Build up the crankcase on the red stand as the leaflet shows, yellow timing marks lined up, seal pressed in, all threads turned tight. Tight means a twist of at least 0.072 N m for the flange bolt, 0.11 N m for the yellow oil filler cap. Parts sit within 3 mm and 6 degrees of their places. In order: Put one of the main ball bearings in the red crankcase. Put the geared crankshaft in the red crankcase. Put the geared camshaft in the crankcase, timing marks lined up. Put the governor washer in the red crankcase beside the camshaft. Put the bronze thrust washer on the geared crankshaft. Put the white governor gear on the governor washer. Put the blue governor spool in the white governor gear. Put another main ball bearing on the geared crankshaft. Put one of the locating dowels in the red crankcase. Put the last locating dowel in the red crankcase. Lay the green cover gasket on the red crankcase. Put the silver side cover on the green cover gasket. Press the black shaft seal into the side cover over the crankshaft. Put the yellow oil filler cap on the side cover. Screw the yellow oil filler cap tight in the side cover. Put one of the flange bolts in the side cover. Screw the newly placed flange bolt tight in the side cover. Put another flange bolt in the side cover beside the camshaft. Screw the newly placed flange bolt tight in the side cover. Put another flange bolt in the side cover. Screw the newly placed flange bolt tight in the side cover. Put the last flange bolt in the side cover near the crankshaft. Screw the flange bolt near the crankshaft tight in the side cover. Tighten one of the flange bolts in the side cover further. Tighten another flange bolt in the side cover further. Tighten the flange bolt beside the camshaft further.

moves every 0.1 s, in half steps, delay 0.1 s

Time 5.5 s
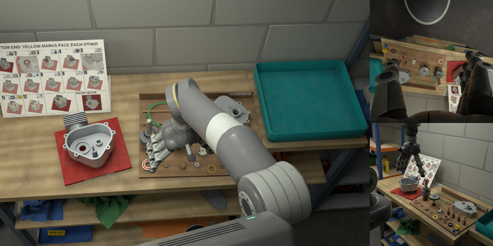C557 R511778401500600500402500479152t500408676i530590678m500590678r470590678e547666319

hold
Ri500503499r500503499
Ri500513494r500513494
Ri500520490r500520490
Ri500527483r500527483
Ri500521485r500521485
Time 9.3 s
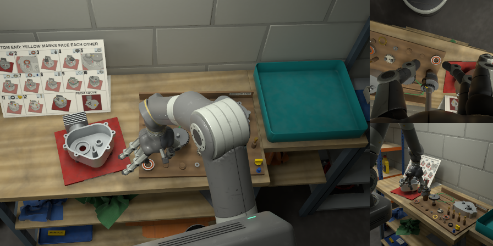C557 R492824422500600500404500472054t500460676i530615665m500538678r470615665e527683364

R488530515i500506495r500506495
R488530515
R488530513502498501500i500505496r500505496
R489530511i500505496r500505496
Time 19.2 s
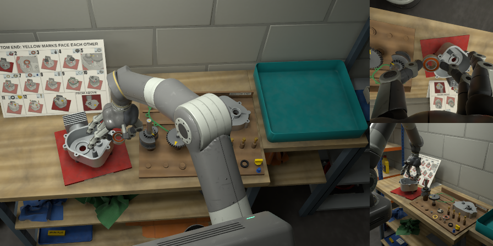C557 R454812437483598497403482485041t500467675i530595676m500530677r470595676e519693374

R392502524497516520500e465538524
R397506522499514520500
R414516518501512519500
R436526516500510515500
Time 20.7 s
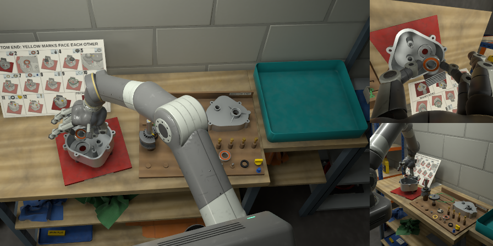C557 R426820443466594499406466498041t500467675i530595676m500530677r470595676e509707382

R494548500
R498550501
R501548498
R502544501
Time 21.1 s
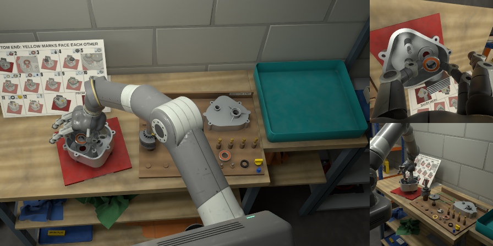C557 R425831443467594498406467499040t500467675i530595676m500530677r470595676e506713386

R502534501
R500522500
R501510498
hold
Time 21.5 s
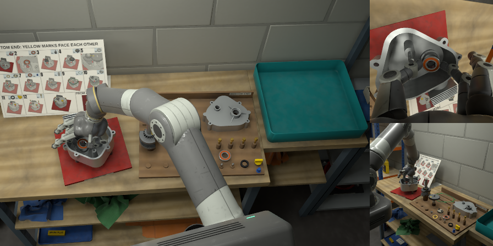C557 R425838443466594498406466499040t500467675i530595676m500530677r470595676e506716387

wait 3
Rt500507498m500489497
Rt500501500m500499500
Rt500498500m500501500
Rt500497500m500502500
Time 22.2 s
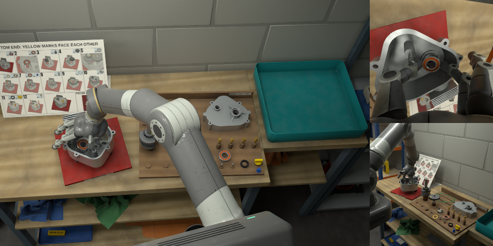C557 R425838443466594498406466499043t500466676i530595676m500532678r470595676e506716387

Rm500502500
Rm500502500
Rt500498500m500502500
hold
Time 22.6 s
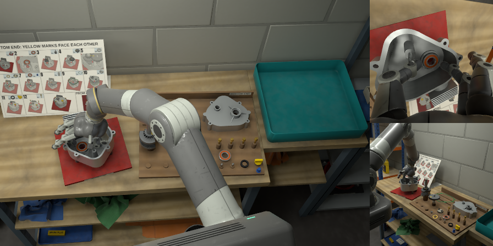C557 R425838443466594498406466499046t500464675i530595676m500533677r470595676e506716387

R500494500m500502500
R500484500t500498500
R502470501i500505497m500502500r500505497
R502458501i500517491r500517491
R500448500i500517491r500517491
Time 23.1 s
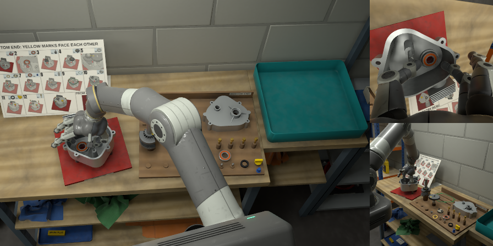C557 R425833443466594498406466499049t500462675i530598675m500535677r470598675e507712386

R500442500i500516490m500501501r500516490
R500446500i500512491r500512491
R501458498i500509492r500509492
R500474500t500499501i500508493r500508493
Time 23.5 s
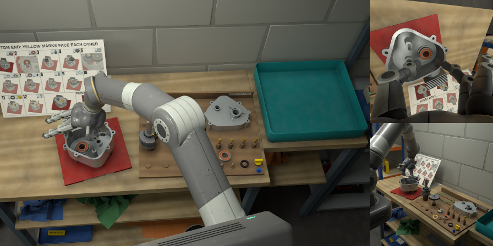C557 R425822443466594498406466499051t500462675i530618663m500536678r470618663e509707382

hold
hold
hold
hold
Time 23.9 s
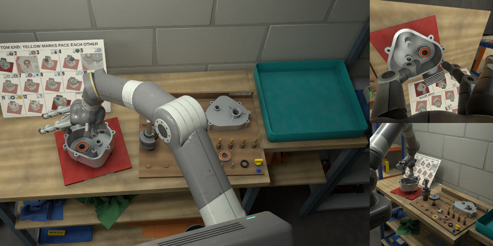C557 R425819443466594498406466499052t500461676i530624657m500536678r470624657e509706382

hold
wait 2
R502480501t500506500m500495500
R504456501
R515438500501500498500t500506500m500495500
